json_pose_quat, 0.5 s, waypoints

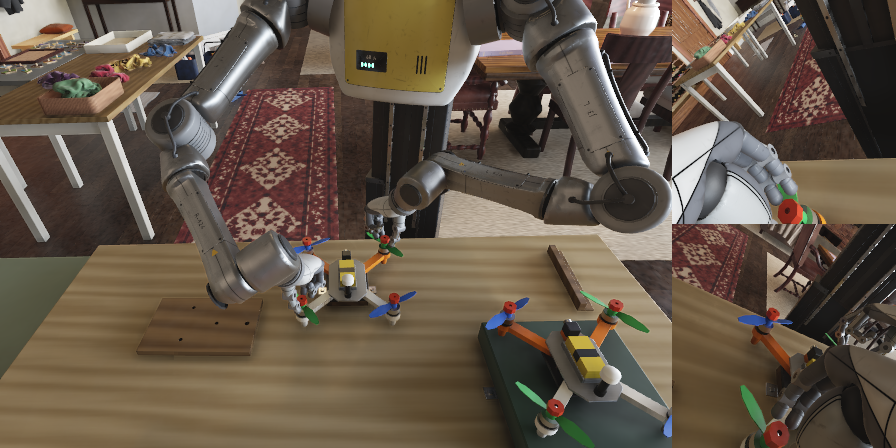R 460 -82 904, -1 0 -100, -100 4 0, 32, tips 15 27 134, 25 75 136, 7 75 135, -11 43 71. L 203 24 905, -1 1 -100, 51 86 0, 30, tips 15 -27 134, 26 -74 135, 7 -74 135, -11 -44 71. Base. Camera 976 221 1532, -74 -31 -59, -37 93 -3
{"right": {"position": [0.460, -0.082, 0.904], "rotation": [0.003, 0.694, -0.720, -0.001], "gripper": 0.032, "thumb": [0.015, 0.027, 0.134], "index": [0.025, 0.075, 0.136], "middle": [0.007, 0.075, 0.135], "ring": [-0.011, 0.043, 0.071]}, "left": {"position": [0.203, 0.024, 0.905], "rotation": [0.004, -0.262, -0.965, -0.002], "gripper": 0.030, "thumb": [0.015, -0.027, 0.134], "index": [0.026, -0.074, 0.135], "middle": [0.007, -0.074, 0.135], "ring": [-0.011, -0.044, 0.071]}, "base": [0.000, 0.000, 0.000]}

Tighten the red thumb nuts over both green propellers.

{"right": {"position": [0.460, -0.083, 0.903], "thumb": [0.015, 0.026, 0.134]}, "left": {"position": [0.202, 0.024, 0.904], "rotation": [-0.003, -0.105, -0.994, 0.000], "ring": [-0.011, -0.043, 0.071]}}
